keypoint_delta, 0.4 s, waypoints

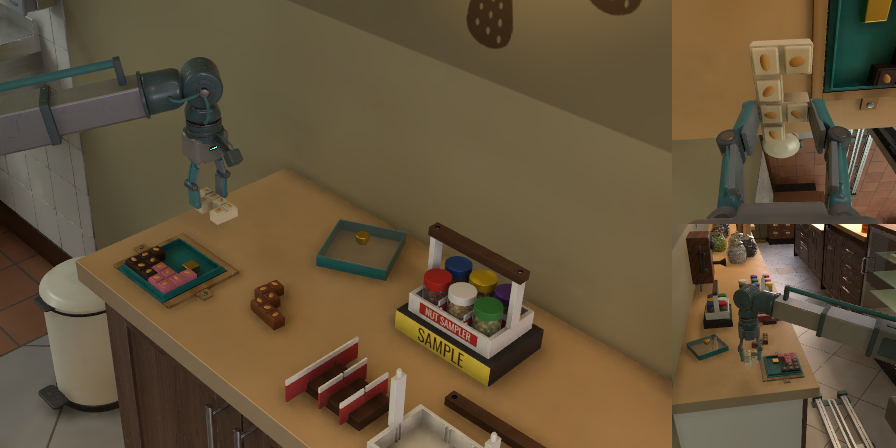R -218 930 1530, 0 100 0, -75 0 -66, 47. Base. Camera 1023, 1 54 84, 100 -2 0

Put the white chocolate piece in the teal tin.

R472516409495501497507501501 B500500500
